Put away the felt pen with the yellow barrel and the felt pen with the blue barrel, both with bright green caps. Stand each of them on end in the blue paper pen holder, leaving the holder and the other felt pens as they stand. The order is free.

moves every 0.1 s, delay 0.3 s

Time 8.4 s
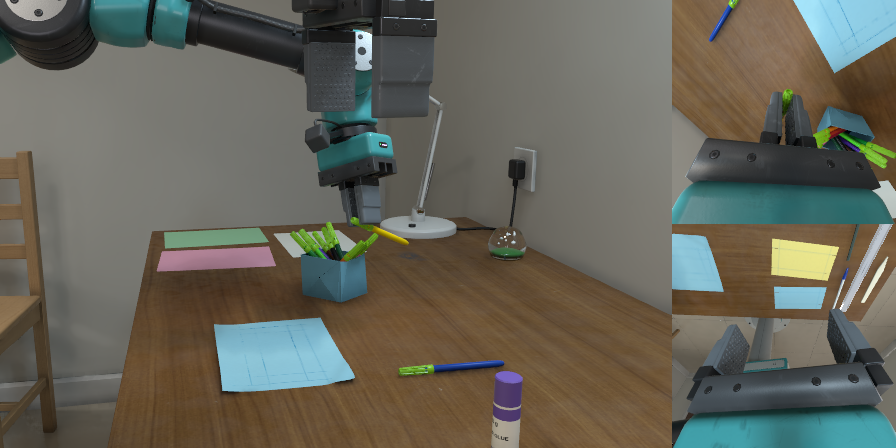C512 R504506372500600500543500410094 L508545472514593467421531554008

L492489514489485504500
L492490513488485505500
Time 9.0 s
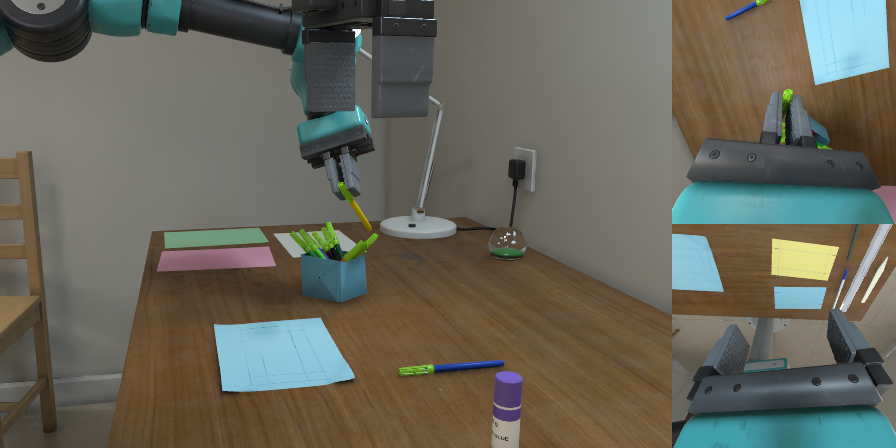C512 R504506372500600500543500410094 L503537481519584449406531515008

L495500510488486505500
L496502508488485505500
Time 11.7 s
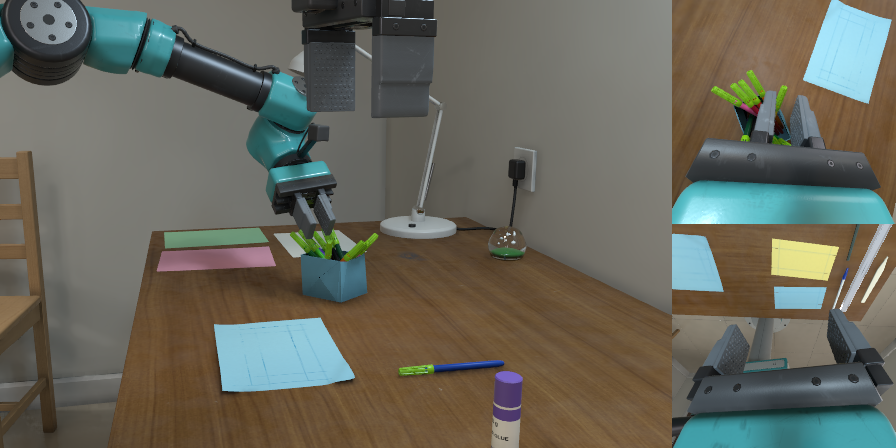C512 R504506372500600500543500410094 L494553498538563433410509457020

R507535539502505493460 L480464522
R507538541502504494460 L475464526
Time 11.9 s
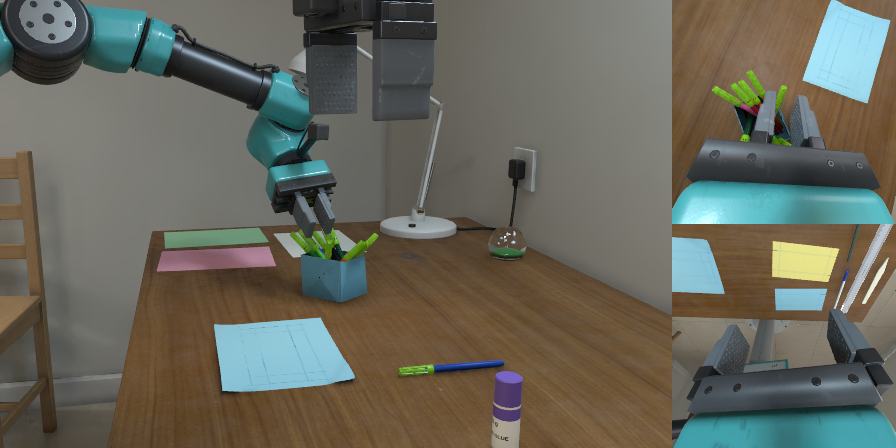C512 R504508375503600501541500409093 L493551499538563433410509457020

R507538541502504495466 L472465528
R507538539502503495500 L471469530
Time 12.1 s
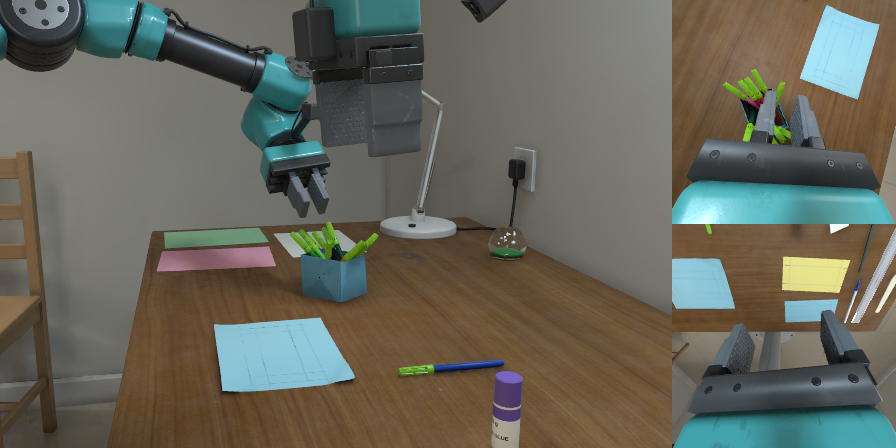C512 R506515382509600503537499407074 L491544502539563433410509457020

R508540539502503495500 L469469532
R508539537501503495500 L469471531
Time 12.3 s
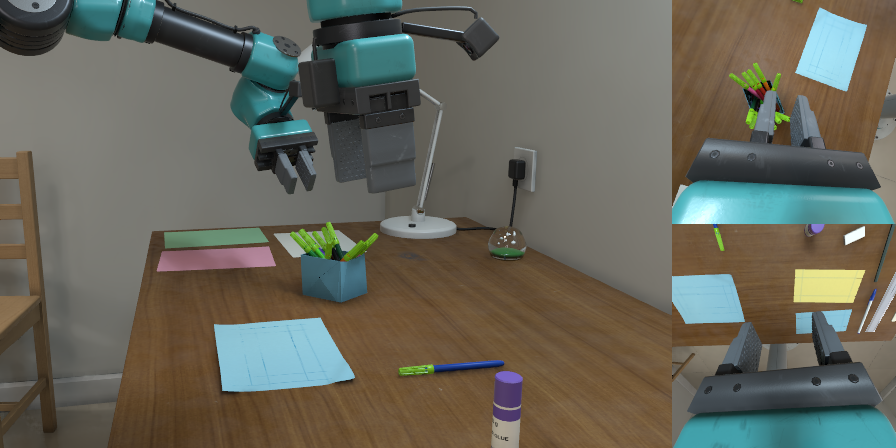C512 R507523392513599504534499406056 L485536508539563433410510457020

R509540537501503495500 L468471532
R510540536502503495500 L468473531
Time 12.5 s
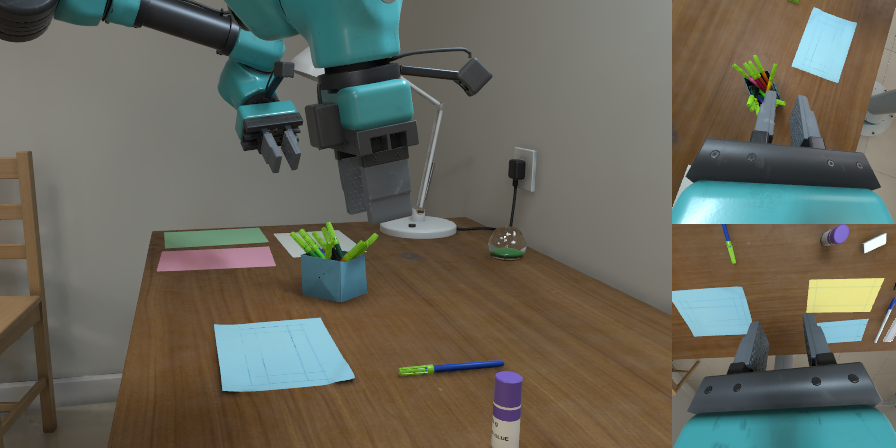C512 R509532400517599505532499405038 L479528515539563433410510457020

R510542534502504495500 L468473531
R510540529502504495500 L470474531
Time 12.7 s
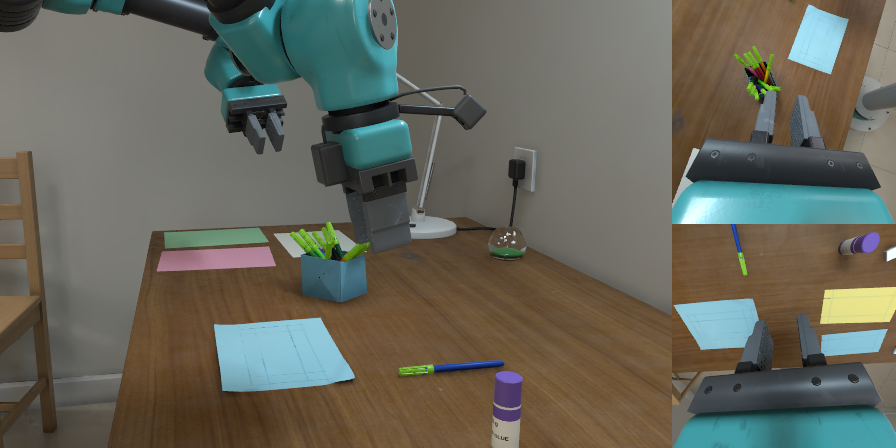C512 R511540408520598505529499404031 L472522522539563433410510457020

R511538525502503494500 L471474530
R512535519502503494500 L473476527
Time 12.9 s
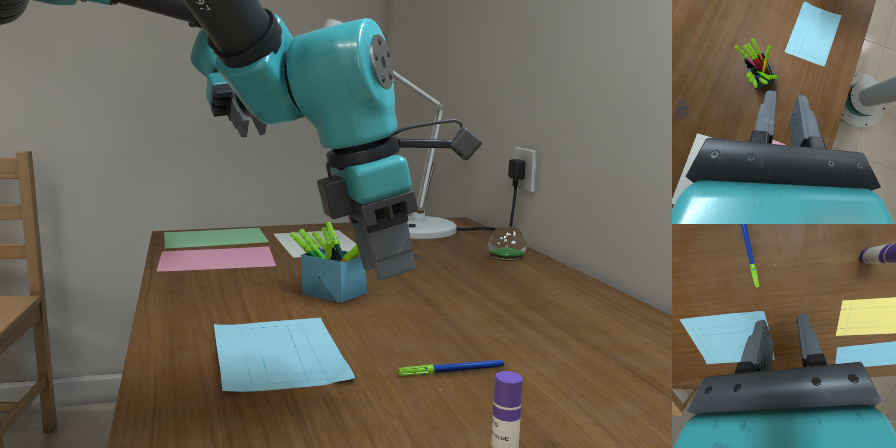C512 R513549416523597505527499404031 L465516529539563433410510457020

R511530512502503495500 L478479521
R508519506 L487487513
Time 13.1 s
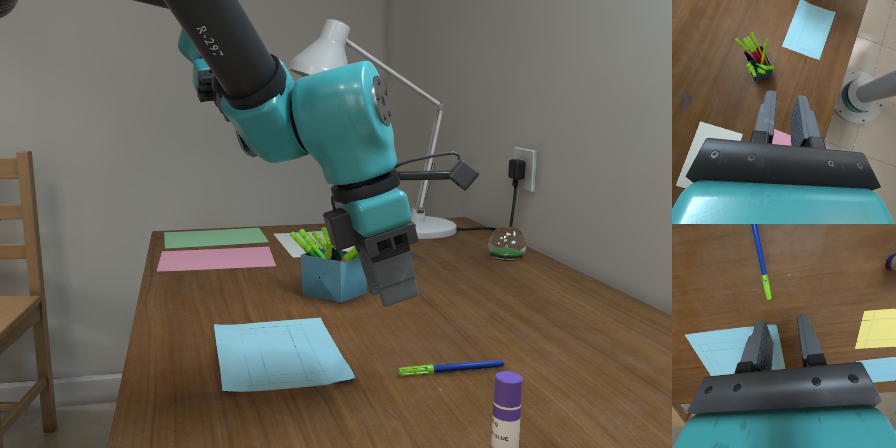C512 R515557422527596506524499403031 L458510535539563433410509457020

R503505502501501499500
hold
